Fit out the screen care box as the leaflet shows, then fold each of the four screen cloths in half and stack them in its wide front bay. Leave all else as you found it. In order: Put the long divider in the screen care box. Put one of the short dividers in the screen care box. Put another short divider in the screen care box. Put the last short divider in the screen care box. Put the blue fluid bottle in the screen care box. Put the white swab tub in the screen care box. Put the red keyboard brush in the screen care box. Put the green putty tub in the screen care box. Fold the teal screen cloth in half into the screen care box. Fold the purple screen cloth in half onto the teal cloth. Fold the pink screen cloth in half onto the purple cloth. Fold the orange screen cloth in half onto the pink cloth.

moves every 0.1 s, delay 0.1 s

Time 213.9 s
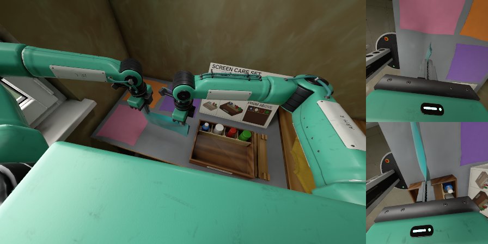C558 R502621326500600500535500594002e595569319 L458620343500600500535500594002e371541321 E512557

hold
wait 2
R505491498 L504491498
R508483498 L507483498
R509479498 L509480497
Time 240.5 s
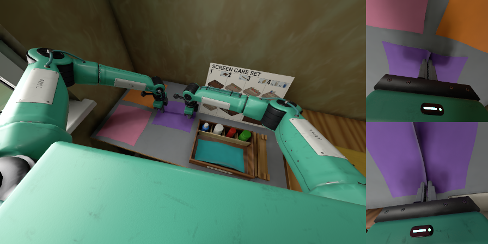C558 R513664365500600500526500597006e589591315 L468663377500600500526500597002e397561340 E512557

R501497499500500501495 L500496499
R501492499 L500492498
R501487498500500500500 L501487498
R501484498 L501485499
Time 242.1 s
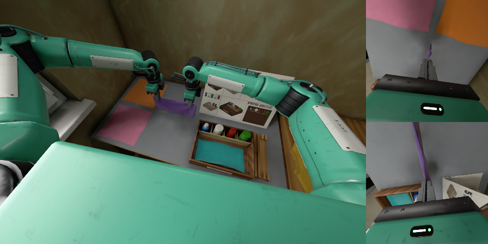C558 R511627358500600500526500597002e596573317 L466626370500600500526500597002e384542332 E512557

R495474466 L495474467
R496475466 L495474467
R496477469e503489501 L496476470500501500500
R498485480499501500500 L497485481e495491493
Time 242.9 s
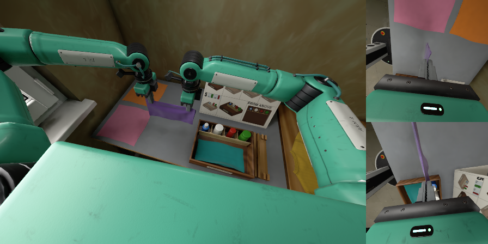C558 R509614341500600499527501596002e598568318 L463613354500600500527500596002e377537326 E512557

hold
hold
hold
hold
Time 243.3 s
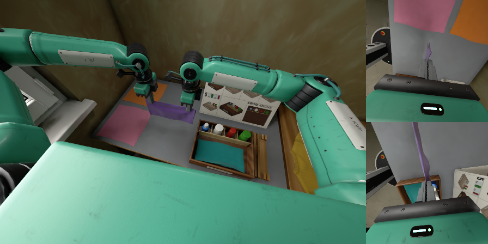C558 R509614341500600500527500596002e598568318 L463613354500600500527500596002e377537326 E512557

hold
R501499498
hold
hold
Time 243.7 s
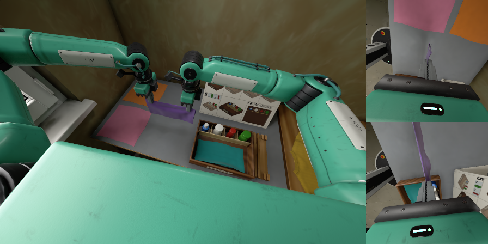C558 R509614341500600500527500596002e598568318 L463613354500600500527500596002e377537326 E512557

hold
hold
hold
hold
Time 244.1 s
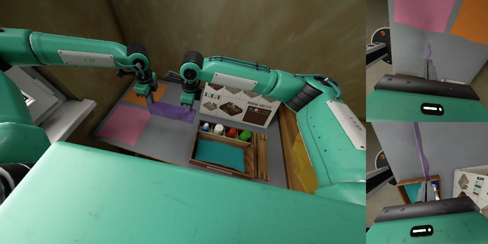C558 R509614341500600500527500596002e598568318 L463613354500600500527500596002e377537326 E512557

hold
hold
hold
hold
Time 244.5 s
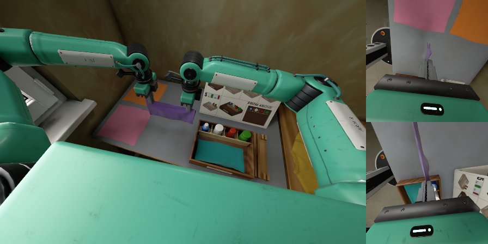C558 R509614341500600500527500596002e598568318 L463613354500600500527500596002e377537326 E512557

hold
hold
hold
hold
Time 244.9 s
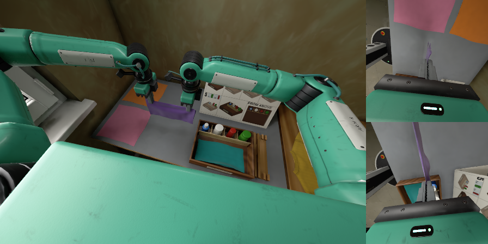C558 R509614341500600500527500596002e598568318 L463613354500600500527500596002e377537326 E512557

hold
hold
hold
hold
R512497489 L512497489
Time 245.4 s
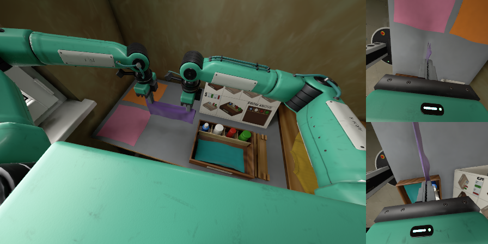C558 R509614341500600500527500596002e598568318 L463613354500600500527500596002e377537326 E512557

R524495479 L523495479
R530494474 L529493474
R529494474 L529493474500501500500
R527494474 L527494475e524493514
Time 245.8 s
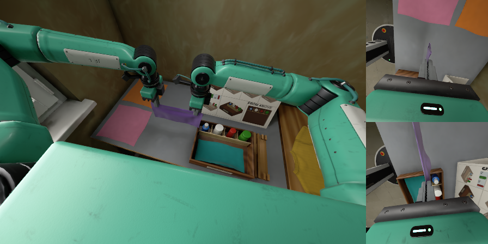C558 R519612332500600500527500596002e609568313 L474611344500600500527500596002e384535331 E512557

R527495476 L527495477e525490514
R534496480 L533497480
R541498484 L540498484
R544500486 L544499487
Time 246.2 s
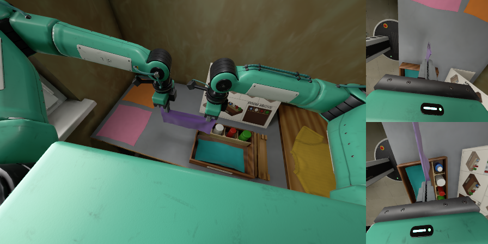C558 R533610323500600500527500596002e624568304 L488609336500600500527500596002e399531338 E512557

R544500487 L544499487
R543499487 L542499487e547495515
R542499486 L542499486
R542499486 L542499486
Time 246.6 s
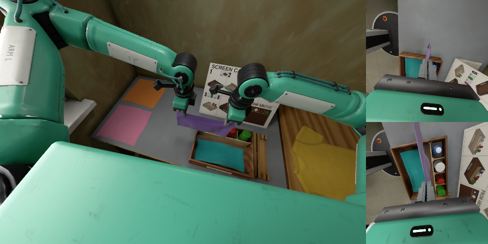C558 R550610318499600500527500596002e635568293 L504610331500600500527500596002e414530344 E512557

R542499487 L542500487
R542499487 L542500487
R540500488e526493457 L539500488
R531502493 L530502493e534501501
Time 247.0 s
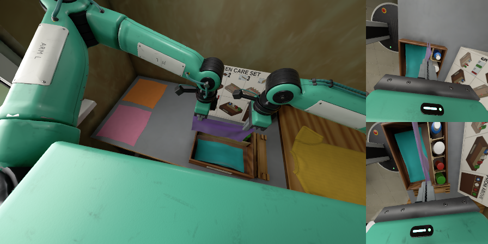C558 R570610312499600500527501596002e651566270 L525610325500600500527500596002e438530348 E512557

R520504499 L520504499
R514506502 L514506503
R513507503 L512508504
R508509502 L508510503
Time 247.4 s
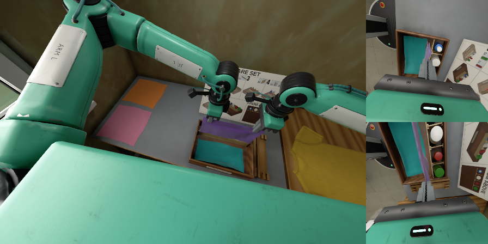C558 R578613313499600499527501596002e655566262 L533613325500600500527500596002e446532348 E512557

R503512501 L503512502
R500514502 L499514502
R499514502 L498515503
R499515502 L499516502
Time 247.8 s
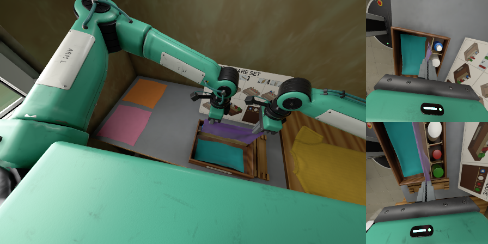C558 R579619314500600499527501596002e655568261 L534619327500600500527500596002e448536349 E512557

R500517501 L499517501
R500518500 L499518500
R499516499 L499516500
R499509499 L499510500
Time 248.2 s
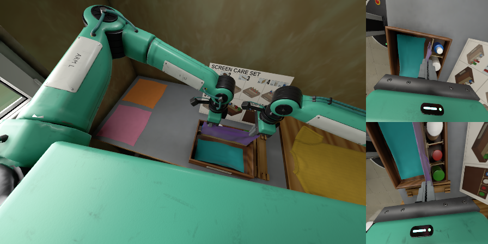C558 R579627315500600499527501596002e654571261 L534626327500600500527500596002e449541349 E512557

R499503499 L498503499
hold
hold
hold
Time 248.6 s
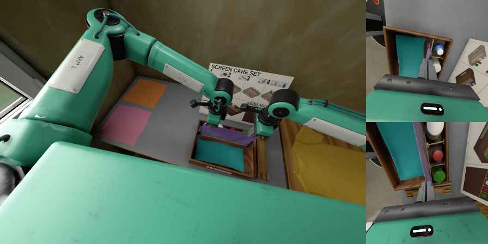C558 R579628315500600500527501596002e655572261 L534627327500600500527500596002e449541350 E512557

hold
hold
hold
hold
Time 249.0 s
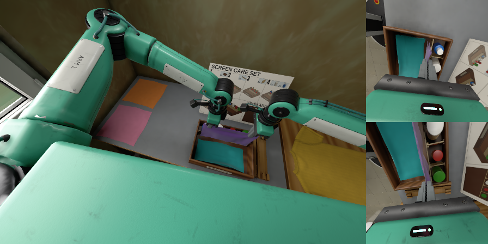C558 R579628315500600500527501596002e654572261 L534627327500600500527500596002e449541349 E512557

hold
hold
hold
hold
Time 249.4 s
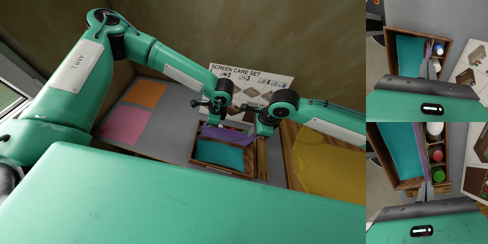C558 R579628315500600500527501596002e654572261 L534627327500600500527500596002e449541350 E512557

hold
hold
hold
hold
R498506497 L498507497
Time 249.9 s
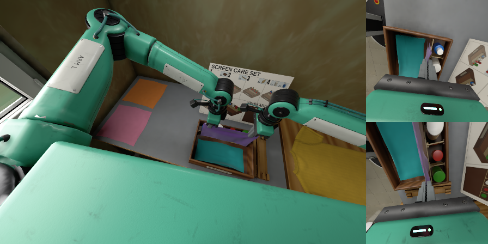C558 R579628315500600500527501596002e654572261 L534627327500600500527500596002e449541350 E512557

R497513495 L496514495
R497513493 L496513493
R497508492 L497507492
R497505491 L497505492
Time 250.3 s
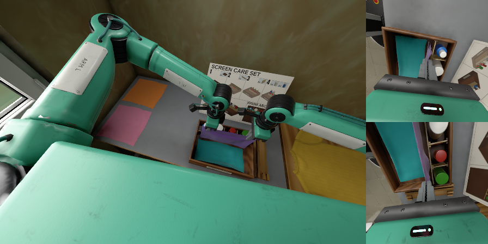C558 R578633312500600499527501596002e654574260 L533633325500600500527500596002e450544350 E512557

R497505492 L496506492
R496508491 L495508490e502501500
R496510489 L495510489
R496511487e501502497 L496511488
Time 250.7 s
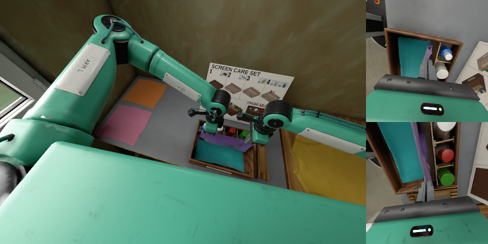C558 R577637308500600499527501596002e655576258 L532636321500600500527500596002e451545350 E512557

R496511487 L496511487
R496511487 L495512487
R495512486 L495513487
R495513486 L495513486
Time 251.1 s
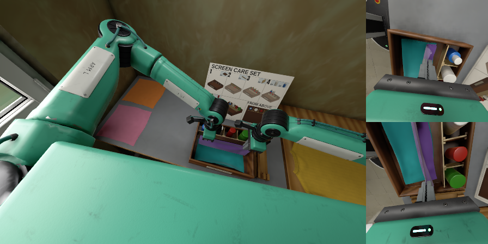C558 R575642303500600500527500596002e655577257 L530642316500600500527500596002e453548350 E512557

R496513487 L495513486
R496513486 L495513486
R495513486 L494513486
R495514485 L494513486
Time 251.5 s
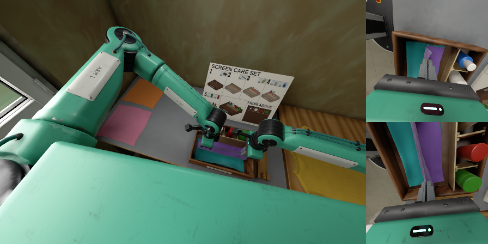C558 R574648298500600500527500596002e655580255 L529648310500600500527500596002e455552350 E512557

R495514485 L494514485
R495514484 L494515484
R495513484 L494514484
R495512486 L495512486
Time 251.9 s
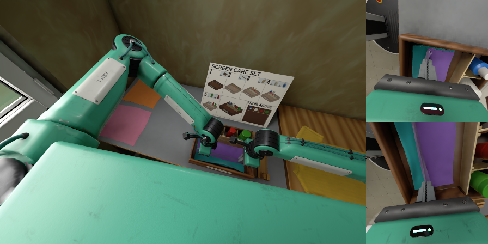C558 R572655291500600500527500596002e654584253 L527654304500600500527500596002e458558349 E512557

R496509488 L496508488
R496507489 L496507489
R497506490 L496507490
L497504494
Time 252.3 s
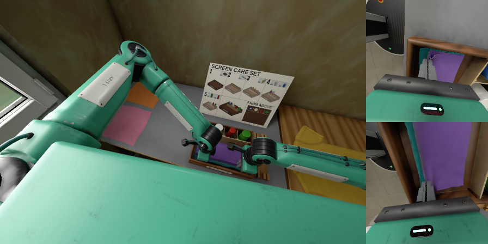C558 R570659287500600500527500596002e654586251 L525658299500600500527500596002e460561349 E512557

R499501498
hold
hold
hold
R499499499501500500515 L499500499500500500515
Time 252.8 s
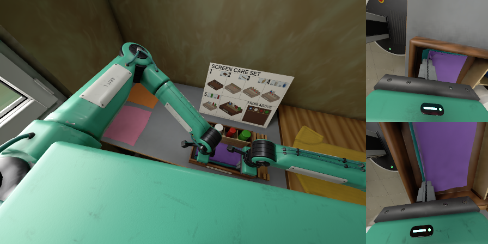C558 R570659286500600500527501596002e654586251 L525659299500600500527500596002e460562349 E512557

R499499499501500500514 L499500499500500500514
hold
hold
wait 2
R499498500 L499498499
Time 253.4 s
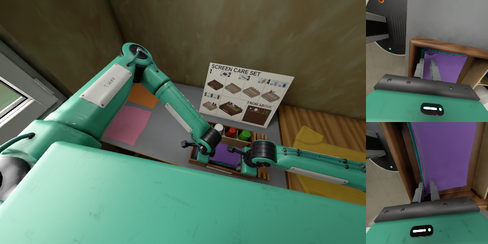C558 R570659286500600500527500596016e654586251 L525659299500600500527500596016e460562349 E512557

R499493500 L499493499
R499488499 L499488500e499489501
R499485499 L498485500
R499483500500500500503 L499483500500500500503
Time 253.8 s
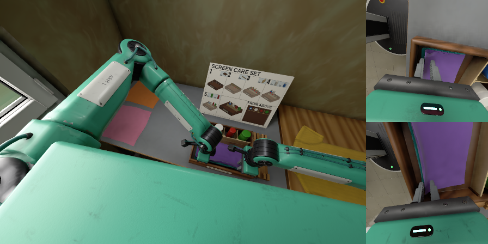C558 R570655286500600500527500596016e655584251 L525654299500600500527500596016e460558349 E512557

R499476506e501487507 L500476506
R500467512500500499503 L500468512500500500503
R500463515 L499463515
R500466513 L499466514
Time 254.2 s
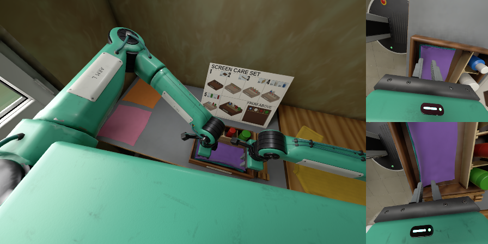C558 R571644290500600500527500596022e655580253 L525644302500600500527500596021e457552350 E512557

R499478508 L500478508
hold
hold
hold
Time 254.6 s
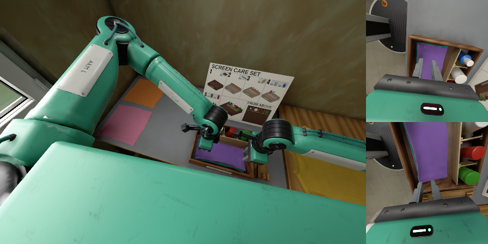C558 R571637293500600500527500596022e655577256 L526636305500600500527500596021e453545350 E512557

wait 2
L498499499
R498499500 L497500500
L497500500
hold
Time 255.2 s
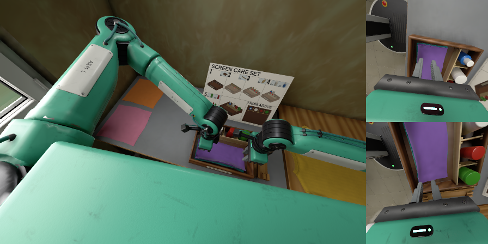C558 R570637293500600500527500596022e655577256 L525637306500600500527500596021e452545350 E512557

L499499499
hold
L492500503501500500511
L475501511
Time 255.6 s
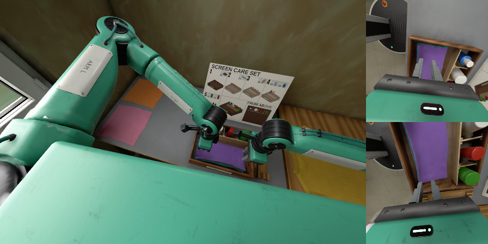C558 R570637293500600500527500596022e655577256 L524637306500600500527500596032e451545350 E512557

L462502517500500500512e458494502
L458502519e453495500
L459502519500501500511e452495498
L460503519e451496496
